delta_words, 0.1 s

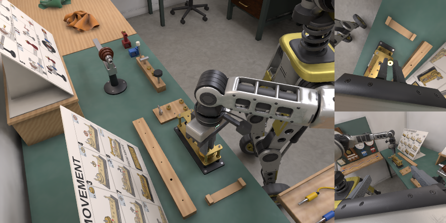R 61 341 943, 9 35 -93, -99 -1 -10, 110. L 70 580 405, 0 100 0, -73 0 -68, 15. Base. Camera 1536, -4 73 68, 100 6 0

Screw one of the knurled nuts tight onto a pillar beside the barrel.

L right 1 down 6 away 1 close 15 B500500500
